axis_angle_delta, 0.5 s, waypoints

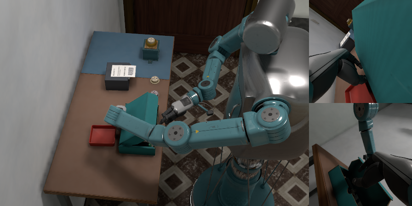R 394 34 961, 64 31 -70, 47 56 68, 15, tips 16 26 125, 15 67 126, 6 44 74. L 588 20 899, 11 0 -99, -5 100 0, 15, tips 15 -26 124, 15 -68 125, 6 -44 74. Base. Camera 349 962 2213, 6 -63 -77, -100 -9 0

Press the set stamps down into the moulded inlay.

right position: 0.9 0.1 -1.5; rotation: -0.45 -0.66 0.60 20.5; gripper: 1.5; thumb: 0.0 0.0 0.0; index: 0.1 0.0 0.0; middle: 0.0 0.0 0.0
left position: 0.0 0.0 0.0; gripper: 1.5; thumb: 0.0 0.0 0.0; index: 0.0 0.1 0.0; middle: 0.0 0.0 0.0
base: 0.0 0.0 0.0
